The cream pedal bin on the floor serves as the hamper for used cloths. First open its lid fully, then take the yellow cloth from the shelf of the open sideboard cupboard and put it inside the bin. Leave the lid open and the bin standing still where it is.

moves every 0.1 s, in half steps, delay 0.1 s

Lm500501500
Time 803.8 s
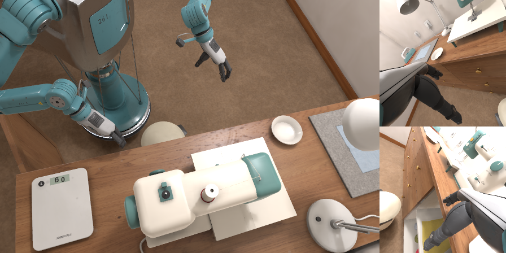C564 R443708335500600500588500452096t515488623i521606624m504606625e350675348 L532688396500600500412500548096t515512623i521394624m504394625e519663478

R497510507502504498500t500505501i500495501m500495500 L496508501500504498500t500494501i500506501m500506500
R492528520507510495500 L493518503497512494500t500489501i500511501m500512500
R484548535512518490500t500504501i500495501m500495500 L487532507494520489500t500489501i500512501m500512500
R480564546514524485500t500505501m500499500 L483544507491526485500i500505500m500501500
R477572551515528483500t500509502i500494501m500498500 L481550508489530484500t500488501i500507501m500503500
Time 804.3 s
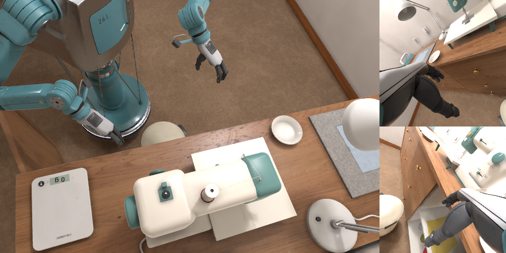C564 R441716340506600506583499444092t515493624i521600626m504601625e347679355 L530693397506600497418506557080t515501624i521406626m504406625e518666481

R477576553515530483500t500502500i500499500m500499500 L479552510487532484500t500498500i500501500m500503500
R477576553515530483500t500504500i500498500m500497500 L479552510485532486500t500498500i500503500m500505500
R476574555513528481500t500496499i500503499m500499500 L479552510485532486500t500499500i500499500m500501500
R478564547509524484500 L479554510485532486500t500483499i500509500m500505500
R484548535508518488500 L479554510484532489500t500500499i500501500m500502500e487518559
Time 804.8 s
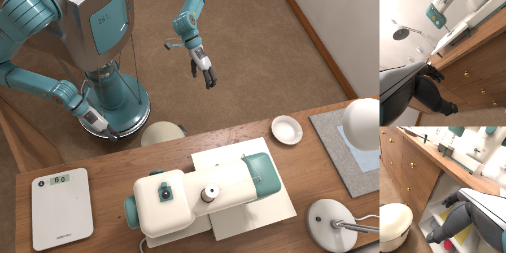C564 R435735355524596515564495424086t515497625i521598626m504599625e340686388 L525707399516597481440525576070t515495625i521410626m504408625e516675497

R492528520505512493500 L481554510484532489500t500495500i500504500m500505500
R498512509 L481552510482532491500t500509500i500496499m500499500
L481552510482532491500m500499500
R500500500 L481554510482532491500
L481554510480532493500i500499500
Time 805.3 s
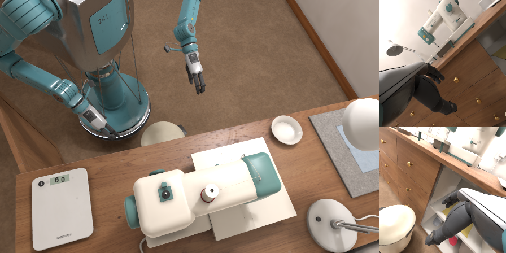C564 R434740359530594515559495419089t515495625i521599625m504599625e340686401 L520720400517591462467542585068t515495625i521411625m504411625e511680511

L484552511481532495500
L483552509479532496500
L483554509479532496500
L483554509479532498500
L483552509480532500500
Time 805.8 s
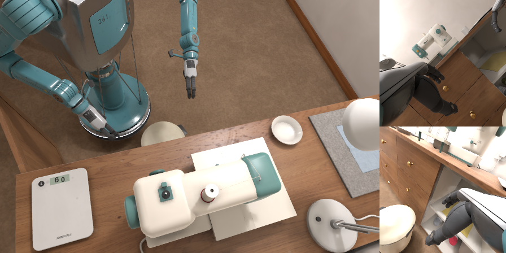C564 R434740359530594515559495419089t515495625i521599625m504599625e339686401 L515734403507582443494558581070t515496625i521411625m504411625e505685517

L483552507480532500500
L483552507480532502500
L485552507480532502500
L485552507482532501500
L487544507484526503500
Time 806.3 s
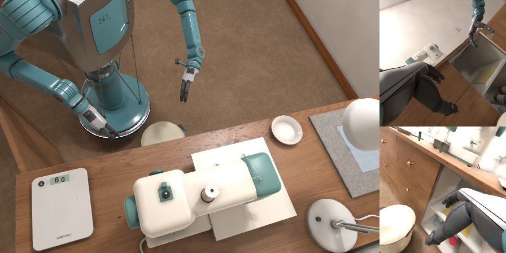C564 R434740359529594515559495419089t515495625i521599625m504599625e339686401 L510748404488569429516572568070t515496625i521411625m504411625e501691509

L491532506489520504500
L494520503494512503500
hold
hold
hold
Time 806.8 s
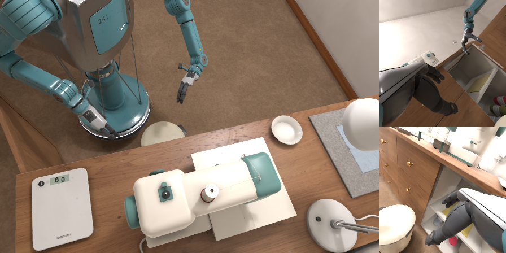C564 R434740359530594515559495419089t515495625i521599625m504599625e339686401 L508754405477564426523577560070t515496625i521411625m504411625e498694495

R500504500 L500504502
R500512500e500508500 L500512502e496516503
R500522500e503518504 L500524500e499530506
R500532500e505526507 L500534500e504540511
R500542500e506530509 L500542500e505546507
R500550500e507534507 L498552500e504550499
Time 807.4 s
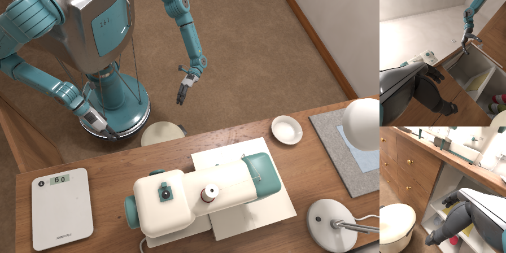C564 R434745359529594515559495419089t515495625i521599625m504599625e340689402 L508759405478564427523577560070t515496625i521411625m504411625e498699496

R500552498e507534507 L500554500e504550497
R500546500e507532505 L500548500500500502500e507548505
R500542500e505530503 L500542500e508548513
R500542500e505530503 L500542500e509548515
R500544500e507530503 L500544500e508548513
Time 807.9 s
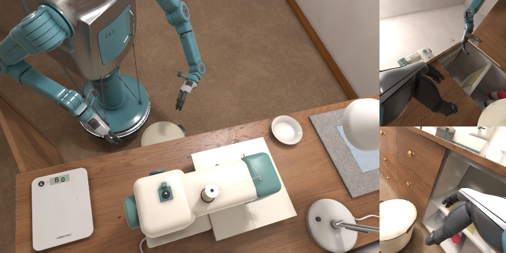C564 R434757359529594515559495419089t515495625i521599625m504599625e342698403 L508772405477564427522577560070t515496625i521411625m504411625e500712497

R500544502502500500500e507528503 L500544500e508548511
R500544500e506528501 L500544502e510548510
R500540500e506528501 L500542500e510546512
R500540500e507526503 L500540500e510546510
R500544500e507526503 L500542500e508546509
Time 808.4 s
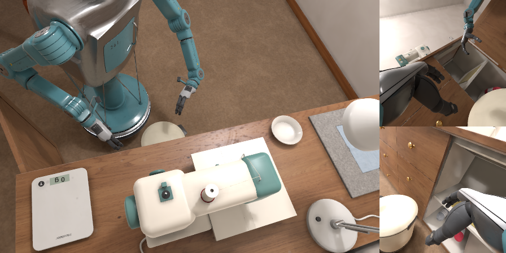C564 R434769359529594516559495419089t515495625i521599625m504599625e344705404 L508783405477564427522577560070t515496625i521411625m504411625e502725500

R500542500e506526501 L500540500e508546511
R498542500e506526501 L500542500e508546509
R500540500e508524500 L500542500e510546508
R500542500e508526500 L502542500e510546508
R500544500e508526500 L502542500e510546508
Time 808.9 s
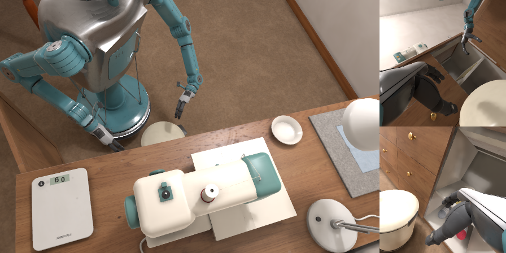C564 R434780359529594516559495419089t515495625i521599625m504599625e345712404 L508795405477564427522577560070t515496625i521411625m504411625e504737502

R500542500e508524500 L500540500e508546509
R500540500e508522499 L500538500e508544509
R502536500e508520499 L500536500500500498500e508542511
R500528500e506516501 L502528500e511540514
R500518500498500498500e505510503 L502516500e508528513
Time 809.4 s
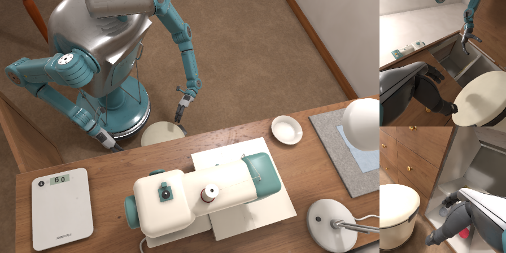C564 R434791359529594516559495419089t515495625i521599625m504599625e348718404 L508805405477564427522577560070t515496625i521411625m504411625e507749505

Le505514505
hold
hold
hold
hold
L503518516497500496500
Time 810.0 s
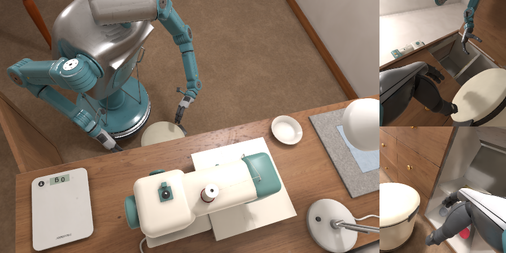C564 R434793359530594515559494419089t515495625i521599625m504599625e348719404 L508807405478564427523577560070t515496625i521411625m504411625e508752506

L506538529497498494500
L505556528
L503568516500498498500
L503572504
L501564494
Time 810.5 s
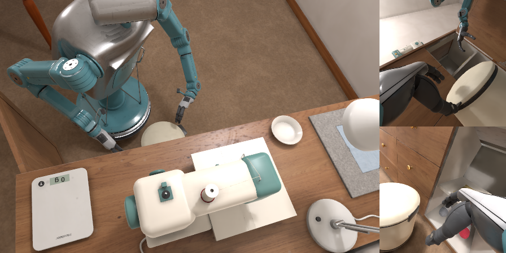C564 R434793359530594515559494419089t515495625i521599625m504599625e348719404 L510818410480563425524577559070t515496625i521411625m504411625e505755502

L504540477
L508520464
L510506457
L508500456
L507492462
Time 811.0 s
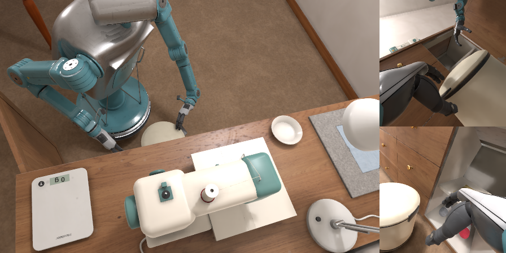C564 R434793359530594515559494419089t515495625i521599625m504599625e348719404 L511827404480563425524577559070t515496625i521411625m504411625e503757481

L506484468
L505472481502502502500
L500458492
L495444495505504503500
L490434492507504503500t500498500
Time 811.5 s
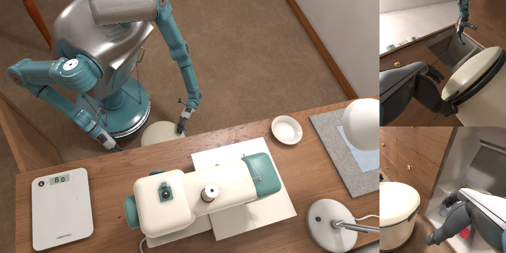C564 R434793359530594515559494419089t515495625i521599625m504599625e348719404 L512821397479564426524576560072t515497624i521411625m504411625e505756484

L485422486507506505500
L480410481507506505500t500497500
L473404475509506506500
L466402472509508506500t501496500
L459406467509508506500
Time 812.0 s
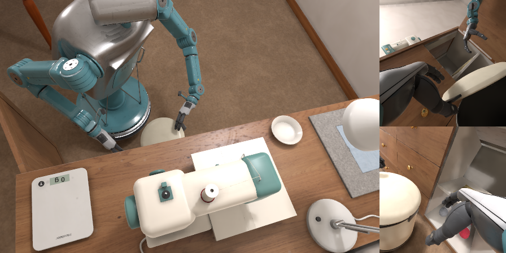C564 R434793359530594515559494419089t515495625i521599625m504599625e348719404 L508800393474569433524572565071t515497624i521411625m504411625e515750500

L454410462509508506500
L449414457511508506500
L444420453511510506500t500498501
L440428450511510506500
L435436447511510504500
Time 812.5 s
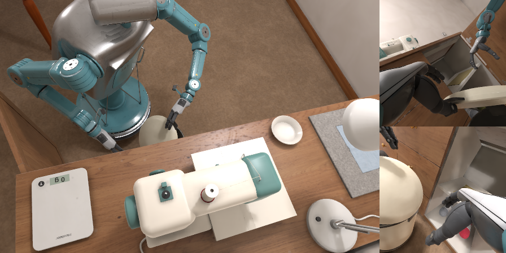C564 R434793359530594515559494419089t515495625i521599625m504599625e348719404 L495777383465574442526566570070t515496624i521411625m504411625e530736494

L430444444511508504500
L429452444511508504500
L429462444511508504500
L431472446511508504500
L436480449509508504500
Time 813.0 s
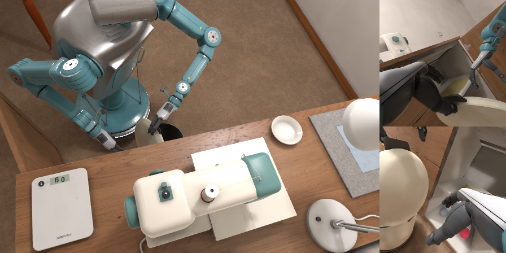C564 R434793359530594515559494419089t515495625i521599625m504599625e348719404 L476763369458578453529560575069t515495625i521411625m504411625e538720469

L443486456507506503500
L450492462506504501500
L457494465504504501500t501499499
L462496470504504501500
L469498477t500501500
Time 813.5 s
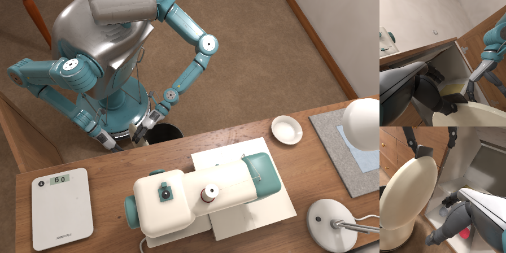C564 R434793359530594515559494419089t515495625i521599625m504599625e348719404 L462760358454580461532555577068t515494625i521411625m504411625e533714450

L481500487t500502500
L495500495500500500500
hold
hold
R504502477498506502500 L519492513
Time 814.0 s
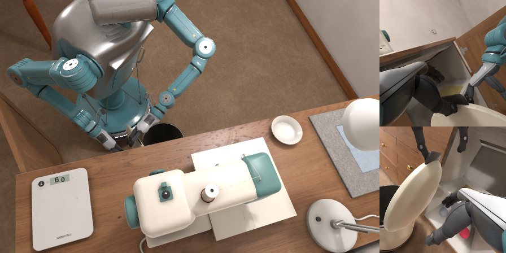C564 R434793359530594515559494419089t515495625i521599625m504599625e348719404 L457760355453580463532554577070t515495624i521411625m504411625e530712445

R507504450494512503500 L540486529
R510504425493516505500e518548478 L563480543
R511504408491520508500e517552450 L575476555500502502500
R513506398490524510500e523558439 L583478564500506502500
R513504394490524510500e535562447 L581482572502510502500
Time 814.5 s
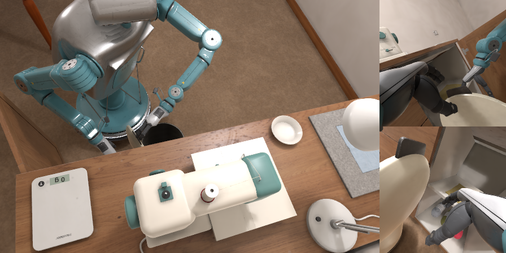C564 R436794344528596508550492414089t515495625i521599625m504599625e352728399 L469756363453580463532555577070t515496624i521411625m504411625e538708456

R513504394492524510500e548566450 L577486577503514504500
R513504394494522511500 L574490580503516506500
R512504392496522513500 L572494582503518506500
R512502392498522513500 L571492584503520506500
R512502392501522514500 L571492584503520506500
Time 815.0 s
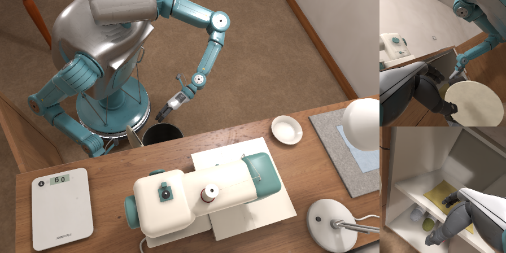C564 R439796315519598497531491405089t515495625i521599625m504599625e363744383 L489752384447579470540555574070t515496624i521411625m504411625e546703478

R510504392503522514500 L572494582503520506500
R511502394505522513500 L572496582505518505500
R510500400507520513500 L572494582505518505500
R507500419506516511500 L573494584505520505500
R504500444503512507500 L573494584505520505500
